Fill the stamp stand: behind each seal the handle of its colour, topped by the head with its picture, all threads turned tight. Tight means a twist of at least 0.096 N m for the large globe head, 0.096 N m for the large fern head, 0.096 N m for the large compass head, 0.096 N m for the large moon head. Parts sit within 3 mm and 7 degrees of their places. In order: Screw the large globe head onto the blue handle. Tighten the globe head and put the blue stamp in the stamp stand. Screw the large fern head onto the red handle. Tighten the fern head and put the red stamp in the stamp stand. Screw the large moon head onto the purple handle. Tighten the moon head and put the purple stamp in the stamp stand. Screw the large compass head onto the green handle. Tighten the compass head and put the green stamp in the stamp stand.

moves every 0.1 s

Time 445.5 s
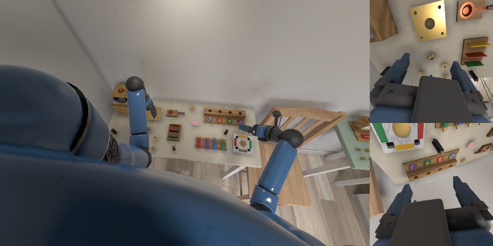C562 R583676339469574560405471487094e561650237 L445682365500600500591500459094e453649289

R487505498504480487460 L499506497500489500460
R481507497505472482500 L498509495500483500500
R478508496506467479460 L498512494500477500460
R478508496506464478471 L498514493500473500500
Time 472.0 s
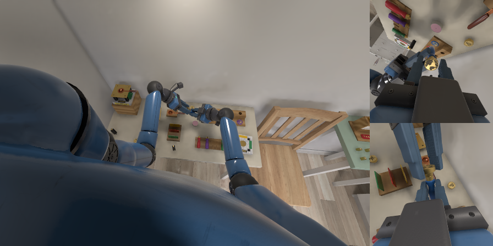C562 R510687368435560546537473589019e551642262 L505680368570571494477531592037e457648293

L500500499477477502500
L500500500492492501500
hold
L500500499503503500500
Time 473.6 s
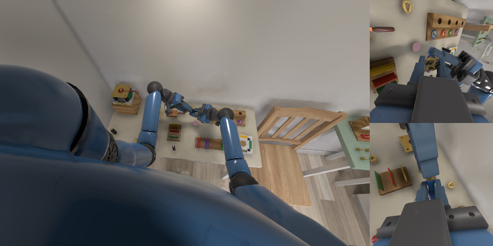C562 R510686368435560546537473589019e551643262 L505680368570571493569430484029e457648293

L500499500540541497500
L501500500540541497500
L501500500540541496500
L500499499540541496500
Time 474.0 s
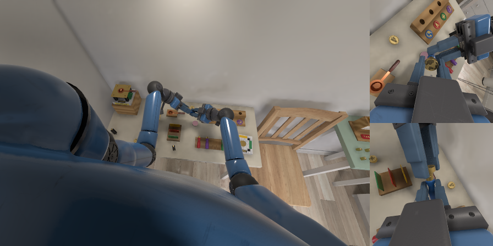C562 R510686368435560546537473589019e551643262 L505680368570571493525466409029e457648293

L500499499540540496500
L501500499540540496500
L501500500540541497500
L500500500540541497500
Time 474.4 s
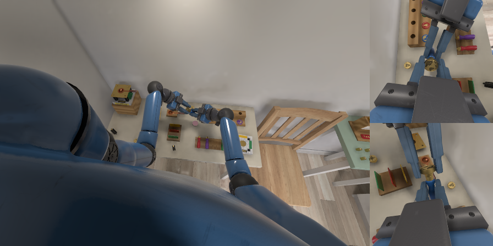C562 R510687368435560546537473589019e551643262 L505680368570571493472518406030e457648293

L500499500540541496500
L500499500538538496500
L500500500524523498500
hold
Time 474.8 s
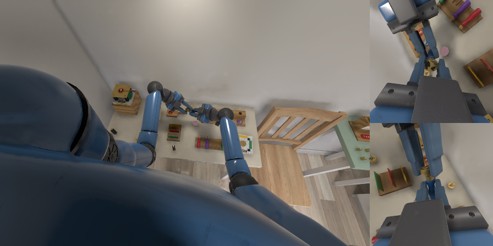C562 R510687368435560546538473589018e551643262 L505680368570571493436559451030e457648293

hold
L500499500500501500500
hold
hold
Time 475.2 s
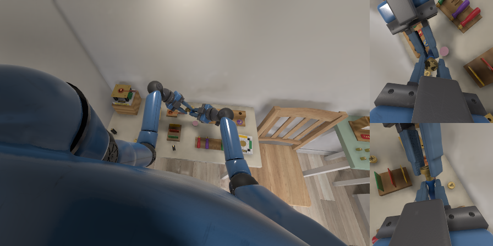C562 R510686368435560546538473589018e551643262 L505680368570571493435559451030e457648293

L500499500501500500495
hold
hold
hold
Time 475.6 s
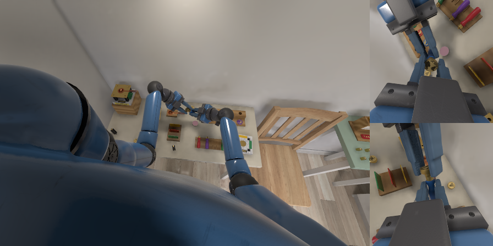C562 R510686368435560546537473589018e551643262 L505680368570571493435559452029e457648293

L500500500
hold
L500499500501501500500
L500499500509509499500
L500499499518518498500
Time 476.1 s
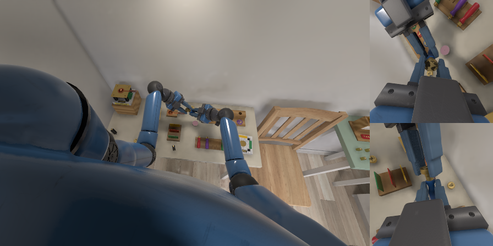C562 R510686368435560546538473589019e551643262 L505680368570571493432563463029e457648293

L500499499519519498500
R500500499500500500520 L500500500515516498500
L500500500509509499500
L500499500
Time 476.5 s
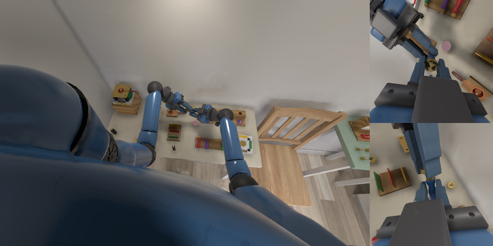C562 R510687368435560547538472588028e551643261 L505680368570571493429569489029e457648293

L500499500
hold
R500499500
R501498499
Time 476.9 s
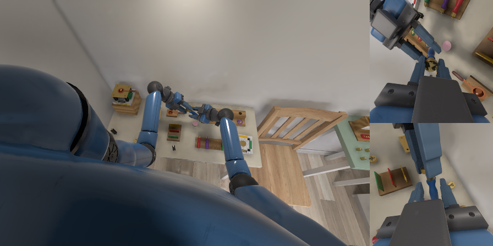C562 R510686368435560546538473589039e551643261 L505680368570571493429569489029e457648293

R505494496
R511490492500499499500 L501499500
R517487485501495496500 L507498502498497502500
R521488478502490492500 L514496504496494506500
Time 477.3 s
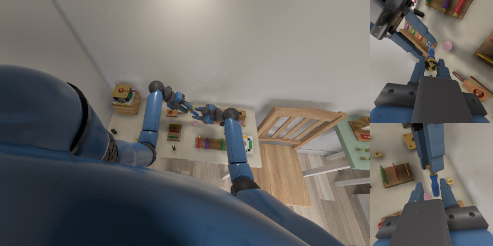C562 R516682363435562544532470590039e553644258 L507680369568573494427567485029e458648293

R519497473504481485500 L525494509493488512500
R516509470506473479500 L536492514491482516500
R515514468507468476500 L543491512491477518500
R515515466506465476500 L546492509492474519500
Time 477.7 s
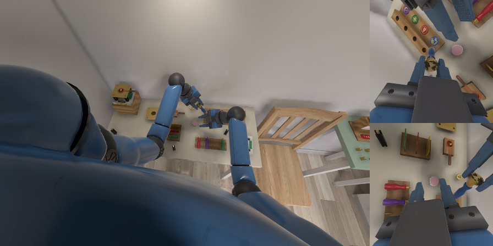C562 R523685350444579525482460590039e553645255 L523677374549587501422544455029e465645300

R516514464504464476500 L545494511493473521500
R517514464503465477500 L541496516492473523500
R516513469501468480500 L531497519492476525500
R513510475500473483500 L521499520493481524500
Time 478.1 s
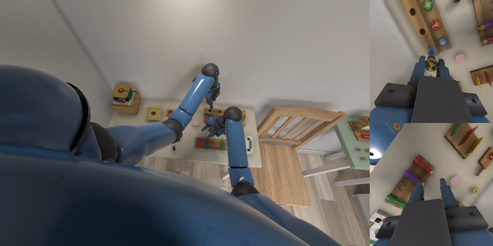C562 R529691337462592506435469569039e552646254 L538676380518598503433514427029e484634313

R509506484499481488500 L511509514496488517500
R505504490499489493500 L504519506498494509500
R502501494499495497500 L499521501499498504500
L498515499
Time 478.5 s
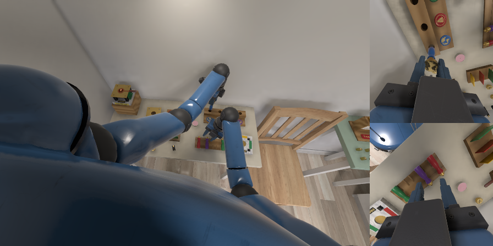C562 R532693331473596498419479555039e551646253 L541683384499600499441499419029e493625320

L500508499
R500500500
L500500500
hold
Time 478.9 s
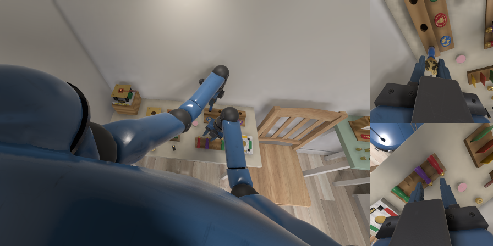C562 R532693331473596498419479555039e551646253 L541684384500600500441500419029e493625320

hold
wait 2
R499499499 L500499499
hold
hold
